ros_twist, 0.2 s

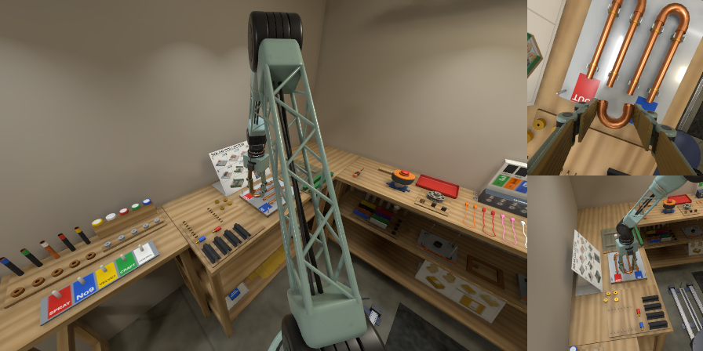R 679 -435 107, 0 1 -100, -98 -22 0, 68. Base. Camera 43 147 759, 60 -60 -53, -71 -71 0

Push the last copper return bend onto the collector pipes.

twist: {linear: {x: 0.007, y: -0.028, z: -0.037}, angular: {x: -0.01, y: -0.02, z: -0.71}}
gripper: {position: 0.059}
cmd_vel: {linear: {x: 0.000, y: 0.000}, angular: {z: 0.00}}
